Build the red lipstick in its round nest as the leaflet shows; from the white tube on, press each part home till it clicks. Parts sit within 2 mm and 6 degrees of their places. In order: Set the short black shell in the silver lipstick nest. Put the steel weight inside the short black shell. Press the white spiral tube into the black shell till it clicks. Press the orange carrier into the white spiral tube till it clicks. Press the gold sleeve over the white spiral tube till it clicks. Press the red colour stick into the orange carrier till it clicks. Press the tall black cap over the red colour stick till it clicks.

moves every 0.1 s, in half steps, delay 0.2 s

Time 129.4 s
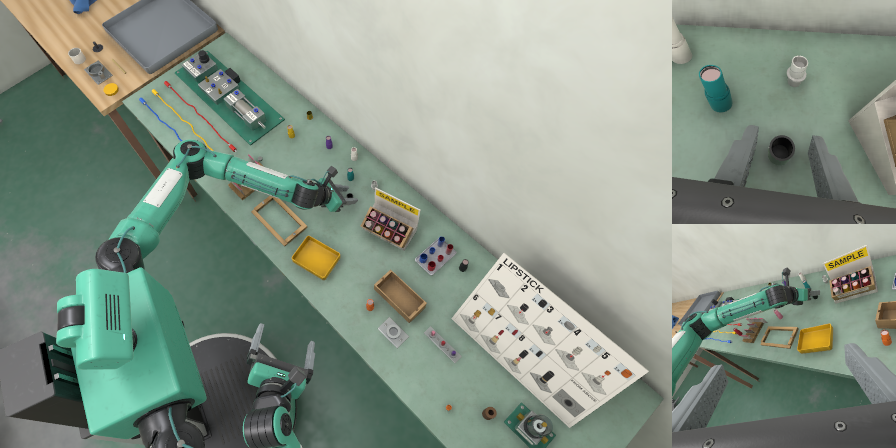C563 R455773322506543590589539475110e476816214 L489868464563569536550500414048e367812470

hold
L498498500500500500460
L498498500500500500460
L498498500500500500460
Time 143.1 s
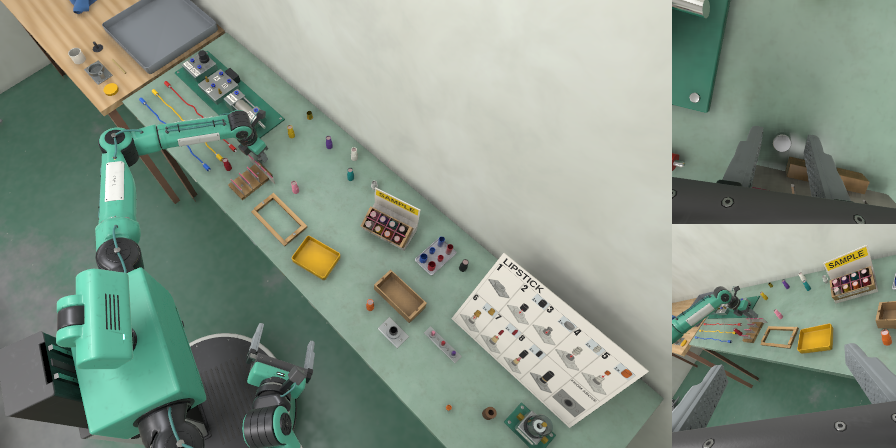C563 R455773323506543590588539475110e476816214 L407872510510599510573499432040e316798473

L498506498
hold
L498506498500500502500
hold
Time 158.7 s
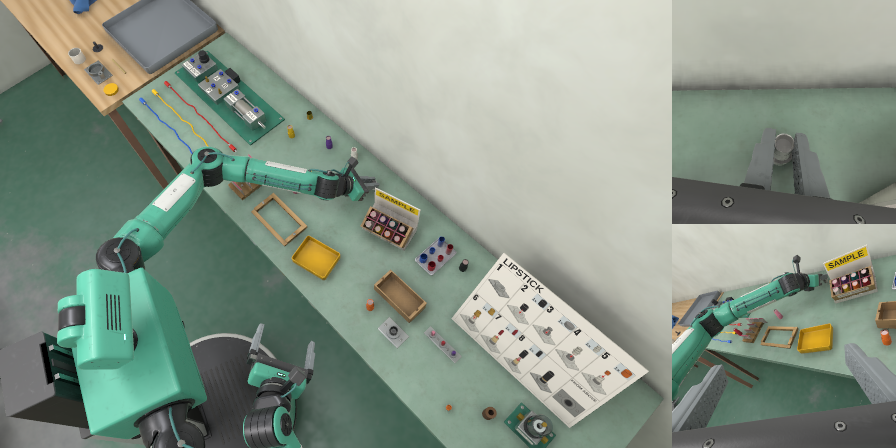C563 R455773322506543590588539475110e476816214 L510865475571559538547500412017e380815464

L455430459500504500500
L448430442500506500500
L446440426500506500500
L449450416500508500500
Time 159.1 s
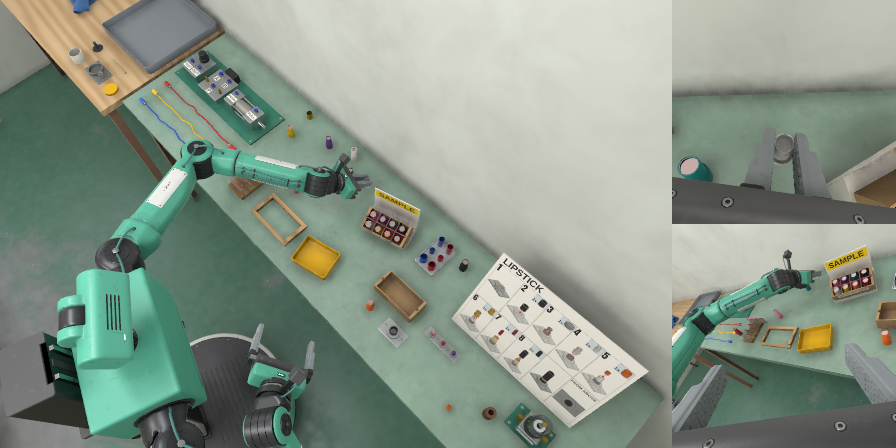C563 R455773322506543590589539475110e476816214 L503852468572559536545500411017e374809468

L456460409500508500500
L461466402500510500500
L469472393500510500500e512490498
L475478391500510500500
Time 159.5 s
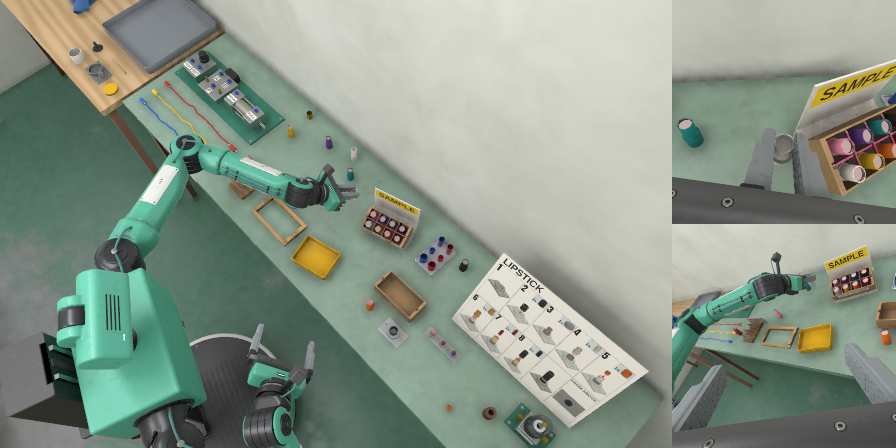C563 R455773322506543590588539475110e476816214 L493842450574559532540500408017e367806471

L479486390500510500500
L483490389498510500500
L487492389500510500500
L490494385500512500500
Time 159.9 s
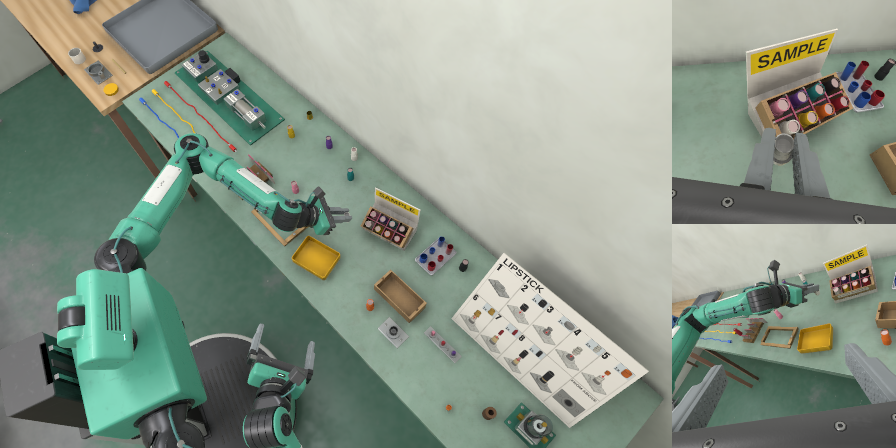C563 R455773322506543590588539475110e476816214 L487838427577558527533500406017e371805470

L493500388500512500500
L497502389500512500500
L501504389500510500500
L505508392500510500500
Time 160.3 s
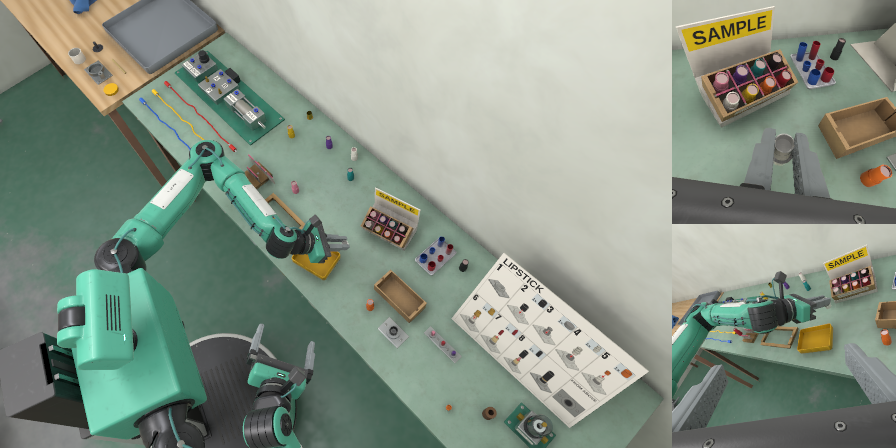C563 R455773322506543590588539475110e476816214 L486838403579558520525500403017e383807465

L509512390500510500500
L513516391500510500500
L521520392498510500500
L529526397498510500500
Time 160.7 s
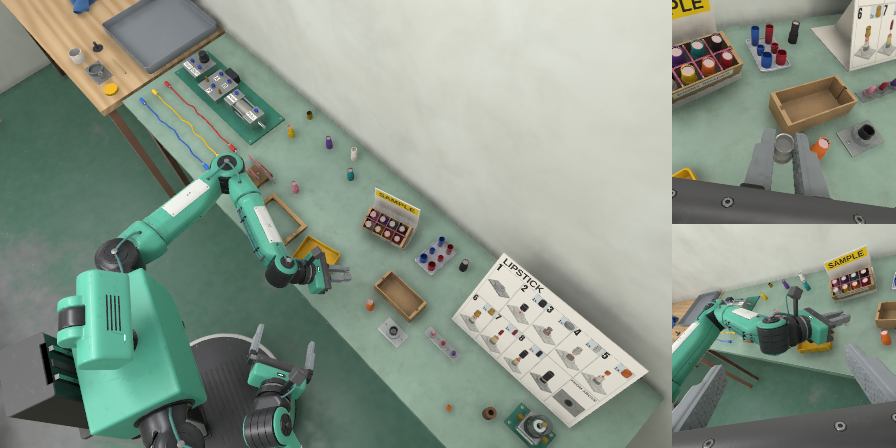C563 R455773322506543590588539475110e476816214 L488840376580559514517500401017e403811451

L538534404500508500500
L546540414500508500500
L550542430500506500500
L550540446500504500500
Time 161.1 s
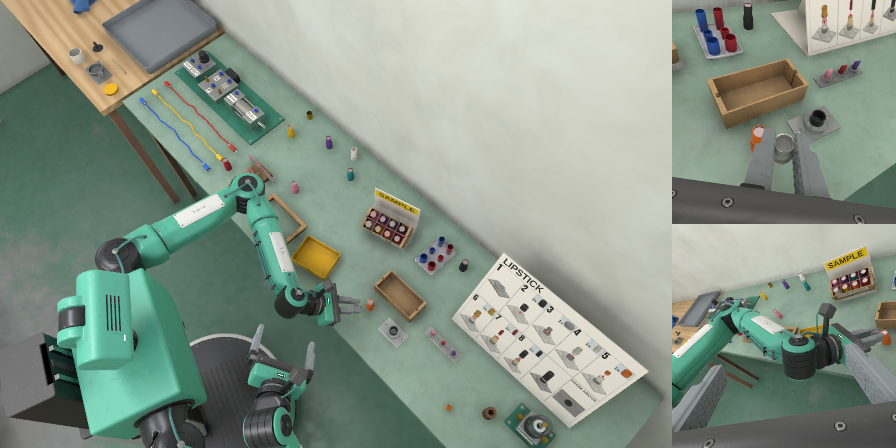C563 R455773322506543590588539475110e476816214 L495847357580559509511500401017e413815439

L541532467500504498500
L531522484
L519512495
L508506499
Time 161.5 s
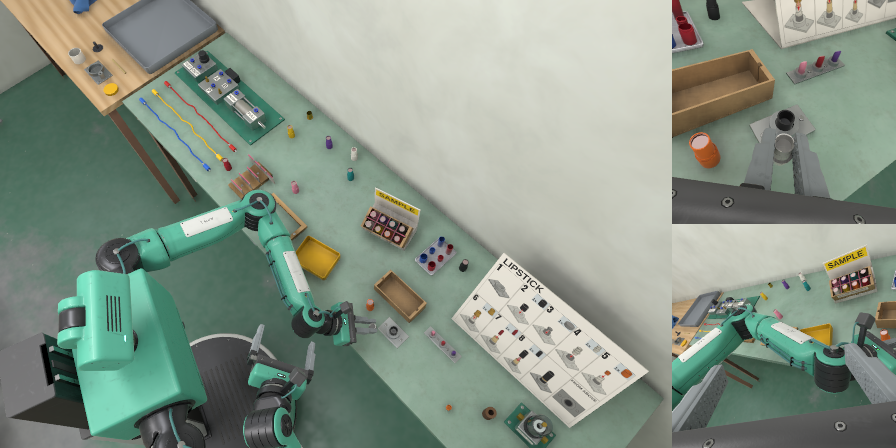C563 R456773322506543590588540475110e477816214 L505855347581559507508501400017e421819427

hold
hold
hold
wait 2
L497496504
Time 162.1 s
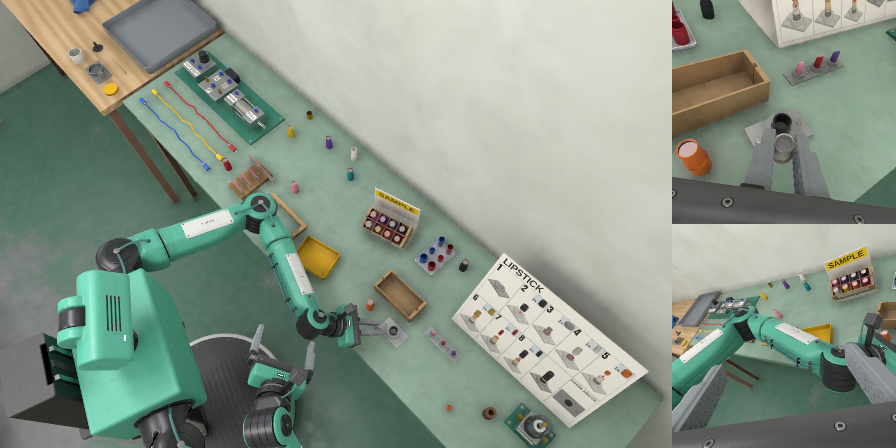C563 R455773322506543590588539475110e477816214 L507856346581558507508500400017e421820425

hold
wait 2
L502498502
L510498503
L518498502
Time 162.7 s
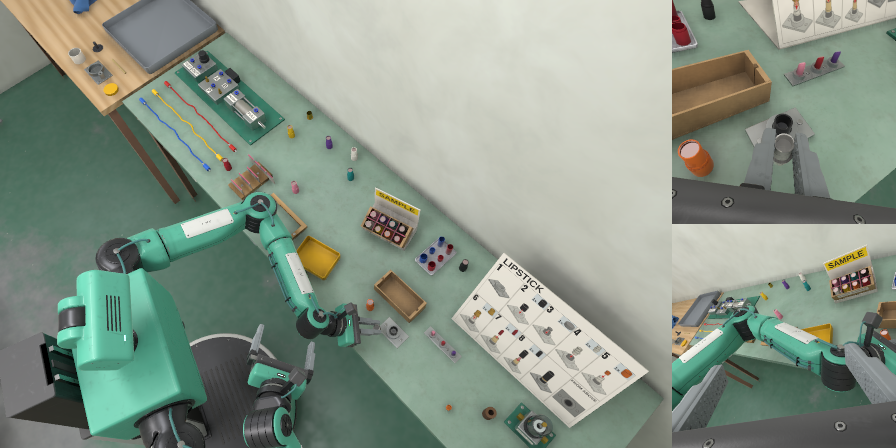C563 R455773322506543590588539475110e477816214 L507856347581558507508500400017e421820426

L524498501
L530500502
L532500502
L528500502
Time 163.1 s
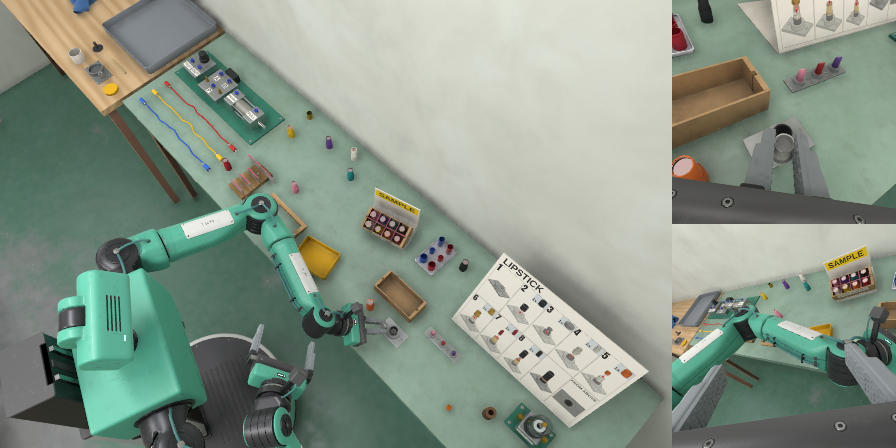C563 R455773322506543590588539475110e477816214 L512856347581559507508500400017e422819424

L522502503
L516502502
L510502501
L504500501
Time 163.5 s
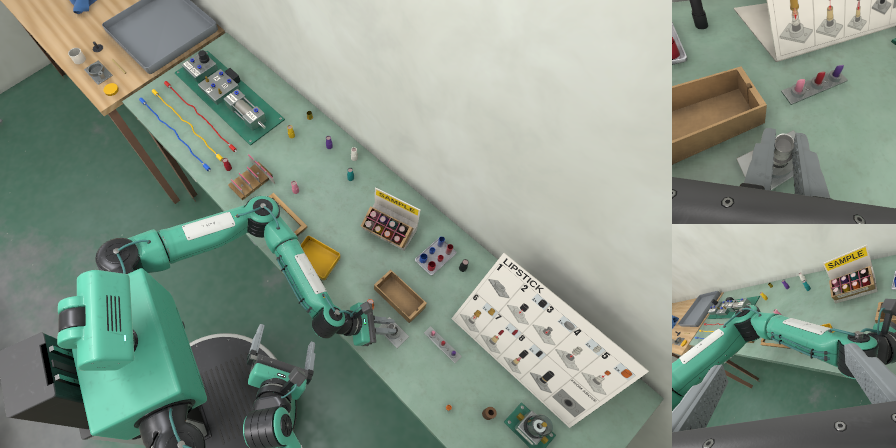C563 R455773322506543590588539475110e477816214 L518857347581559507508500400017e424819422

hold
L498500502
L498504502
L498506502
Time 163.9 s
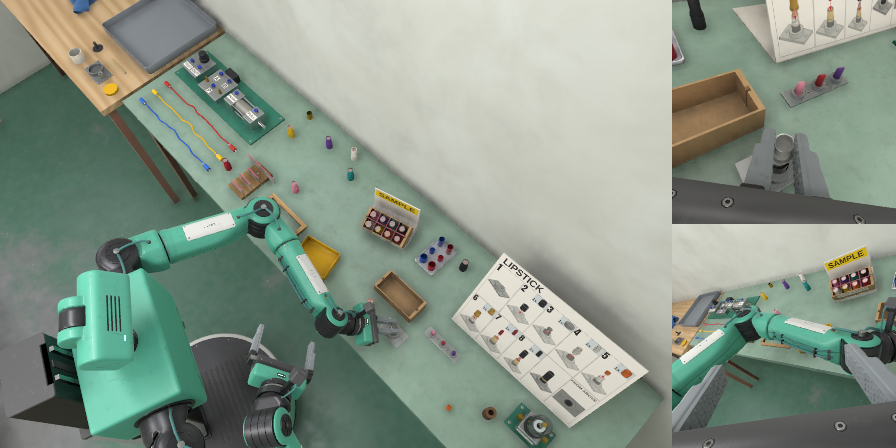C563 R455773322506543590588539475110e477816214 L520858347581558507508500400017e424819421

L498508502
L498510502
L498510500
hold
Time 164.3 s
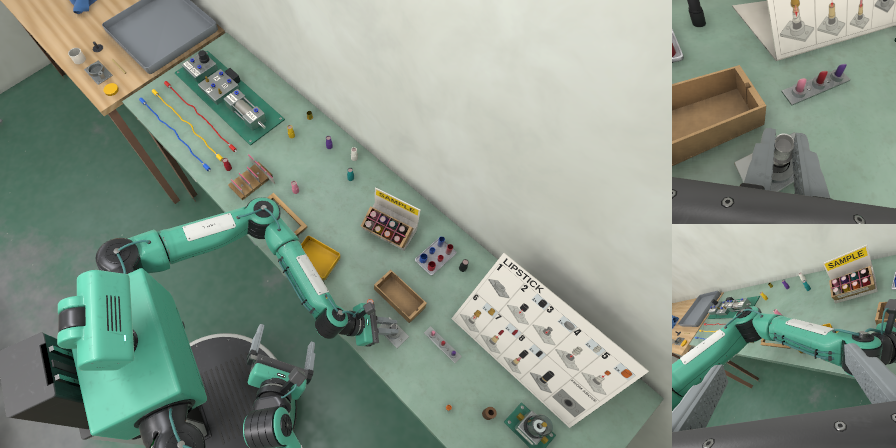C563 R455773322506543590588539475110e477816214 L520860348581558507508500400017e424820421

hold
hold
L498504502
L498512502
L498514502
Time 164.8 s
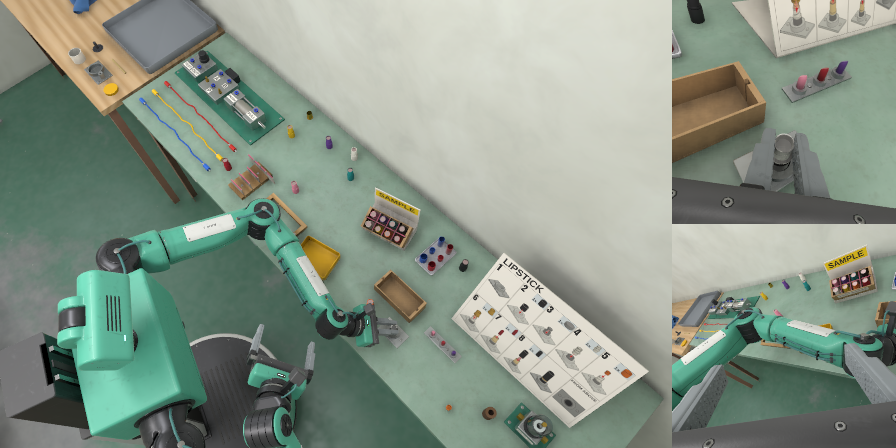C563 R455773322506543590588539475110e477816214 L520861347581558507508500400017e424821421

L496514499
L496518501
L498524502
L498528502
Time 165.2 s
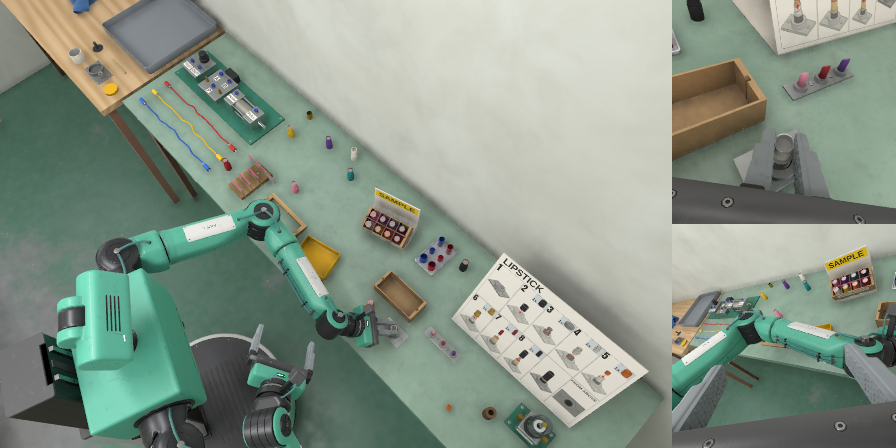C563 R455772322506543590589539475110e477816214 L520863347582557507508500400017e423822420

L498532502
L498536502499500506500
L498538502
L498540502
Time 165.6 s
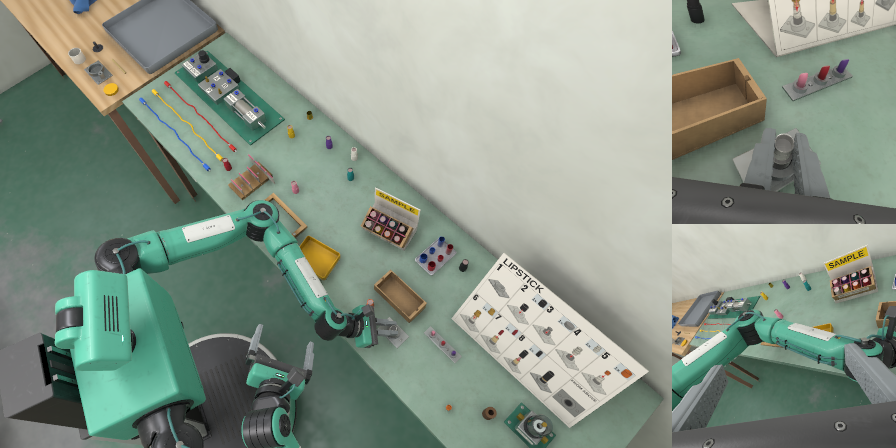C563 R455772322506543590589539475110e476816214 L520863347583556507508500400017e423823420

hold
hold
L496526501
L496516501
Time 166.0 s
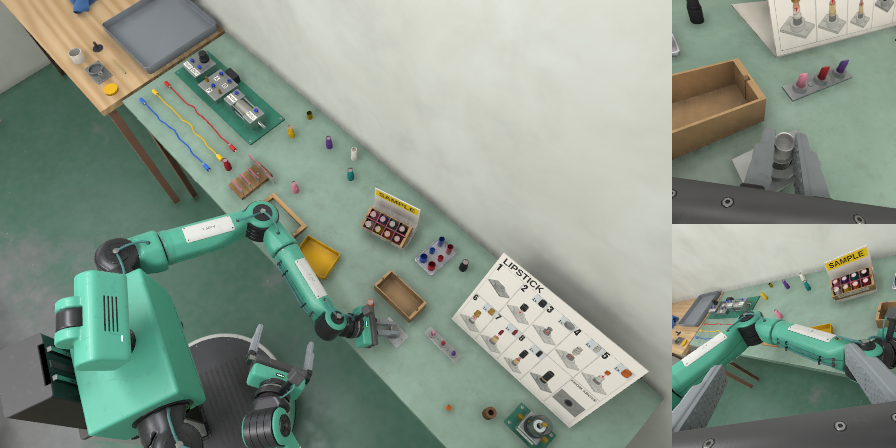C563 R455772322506543590589539475110e476816214 L520863347583555507508500400017e423823420

L496506501
L496496501
L496490501
L496486501
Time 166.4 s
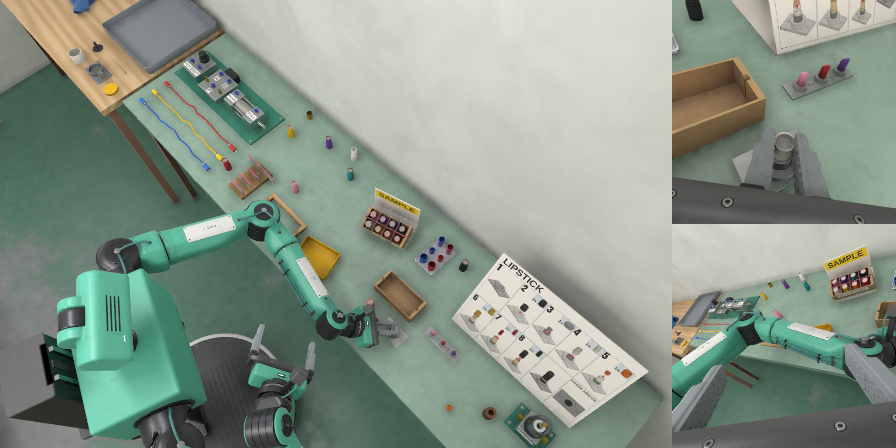C563 R456773322506543590588540475110e476816214 L520863347582558507508500400017e423823420

L494488501
hold
hold
L494502501
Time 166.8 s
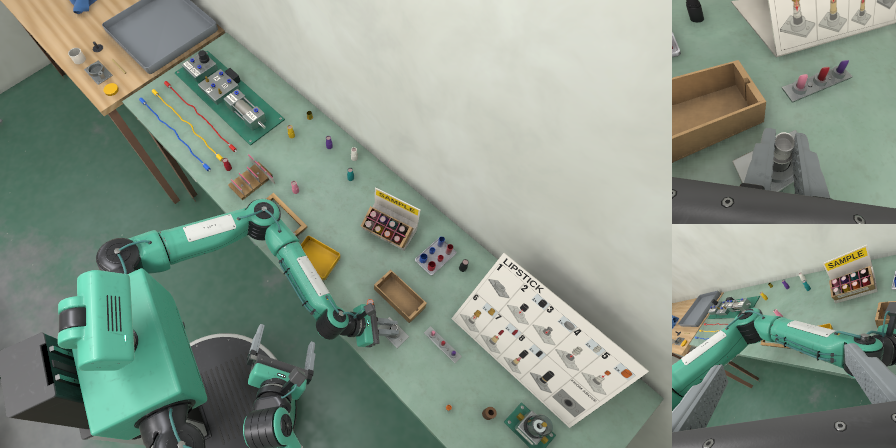C563 R455773322506543590588539475110e477816214 L520862347581558506508500400017e424821421

L494506501
L496510501
L496508501500500502517
hold
hold
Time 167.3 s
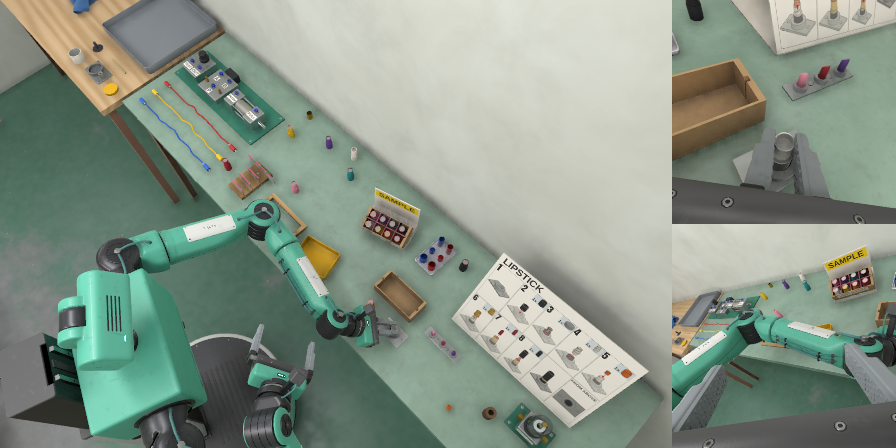C563 R455773322506543590588539475110e477816214 L520863347581558506508500400017e423822421

hold
hold
hold
hold
